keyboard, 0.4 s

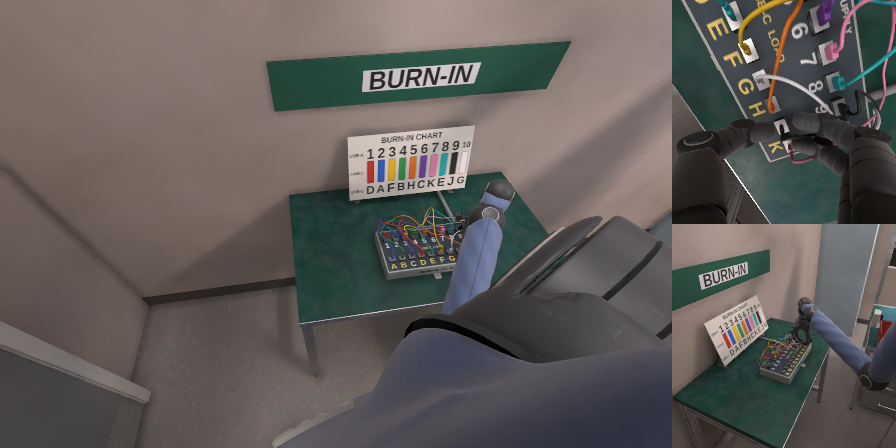R 463 875 632, 1 100 3, 27 -3 96, 19, tips 0 -21 159, 15 19 160, -15 20 160. Base. Head -35 50. Camera 955, 0 77 64, 100 0 0

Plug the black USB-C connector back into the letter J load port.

> a1 r17 l1
